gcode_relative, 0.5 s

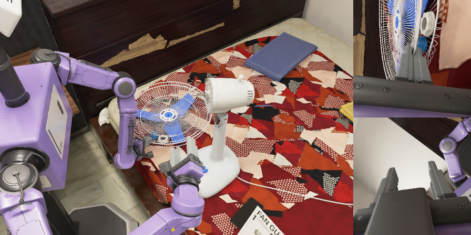R 502 -157 568, 9 99 -10, -73 0 -68, 56. L 374 290 84, 50 77 -40, -21 -34 -92, 5. Base. Camera 453 -767 1361, 4 68 -73, 99 -13 -6

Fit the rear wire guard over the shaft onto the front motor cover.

T2 G91 G1 X3.6 Y-1.1 Z41.5 A-1.8 B-1.1 C0.9 S0.0
